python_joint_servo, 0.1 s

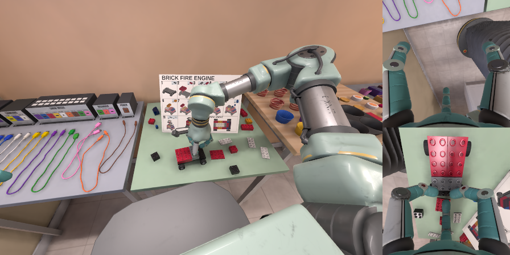R joints 108 37 -115 123 -108 82 -89, 405 -151 74, 0 3 -100, 85 -53 -2, 22, tips 0 -25 133, 14 8 133, -13 8 133. L joints 132 74 -92 124 -120 151 -86, 299 368 290, 0 0 -100, 17 -98 0, 142, tips 0 82 147, 71 -41 147, -71 -41 147. Torso joints 269. Base. Head -18 45. Camera 102 -24 527, 67 -22 -71, -31 -95 0
right.servo_j([1.891, 0.648, -2.001, 2.152, -1.887, 1.436, -1.560])
right.gripper.move(0.022)
right.move_thumb(0.000, -0.025, 0.133)
right.move_index(0.014, 0.008, 0.133)
right.move_middle(-0.013, 0.008, 0.133)
left.servo_j([2.303, 1.291, -1.611, 2.158, -2.096, 2.634, -1.501])
left.gripper.move(0.142)
left.move_thumb(0.000, 0.082, 0.147)
left.move_index(0.071, -0.041, 0.147)
left.move_middle(-0.071, -0.041, 0.147)
torso.move(0.269)
base.move(0.000, 0.000, 0.000)
head.move(-0.313, 0.784)

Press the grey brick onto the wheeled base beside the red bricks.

right.servo_j([1.882, 0.639, -2.000, 2.147, -1.893, 1.432, -1.551])
right.gripper.move(0.010)
right.move_thumb(0.000, -0.013, 0.133)
right.move_index(0.011, 0.006, 0.133)
right.move_middle(-0.010, 0.006, 0.133)
